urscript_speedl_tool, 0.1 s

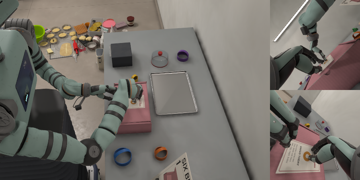R -13 977 815, 1 100 1, 45 -1 89, 13, tips 12 27 104, 18 53 105, 4 52 105. L -109 956 808, 73 68 3, -68 73 0, 18, tips 12 -23 105, 18 -54 105, 3 -54 105. Base. Camera 1880, -1 75 66, 100 2 0

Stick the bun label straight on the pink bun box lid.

speedl(in_tool([0.000, 0.000, 0.000, 0.00, 0.00, 0.00]), a=5) # right
rq_move(212) # right
set_thumb([0.000, 0.000, 0.000]) # right
set_index([0.000, 0.000, 0.000]) # right
set_middle([0.000, 0.000, 0.000]) # right
speedl(in_tool([-0.138, -0.046, -0.030, -0.47, 0.19, 0.35]), a=5) # left
rq_move(187) # left
set_thumb([0.010, 0.005, -0.002]) # left
set_index([0.000, -0.013, 0.000]) # left
set_middle([0.000, -0.013, 0.010]) # left
set_base([0.000, 0.000, 0.00])
